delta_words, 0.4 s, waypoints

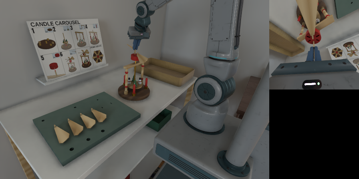R 12 211 900, -17 89 42, -93 -1 -36, 3. Base. Camera 504, 2 48 88, 100 -4 0

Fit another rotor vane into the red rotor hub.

R left 1 down 7 away 4 tipnear 3 tipright 1 close 3 B500500500
